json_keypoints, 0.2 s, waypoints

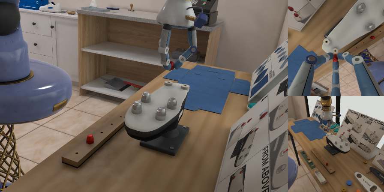R 523 94 187, -1 0 -100, -94 -33 1, 12, tips 0 -16 146, 11 6 146, -13 6 146. Base. Camera 703 -518 356, -34 86 -38, 91 40 8
{"arm": {"points": [524.9, 94.7, 307.3, 538.5, 99.6, 187.0, 508.1, 88.8, 187.5], "thumb": [0.0, -15.7, 145.7], "index": [11.5, 5.5, 146.3], "middle": [-12.6, 6.2, 145.9]}, "base": [0.0, 0.0, 0.000]}

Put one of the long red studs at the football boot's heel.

{"arm": {"points": [525.3, 96.1, 304.3, 533.9, 99.1, 184.2, 515.0, 92.4, 184.4], "thumb": [0.0, -12.4, 143.7], "index": [4.2, 2.2, 142.5], "middle": [-5.6, 3.2, 142.5]}, "base": [0.2, -0.2, 0.000]}
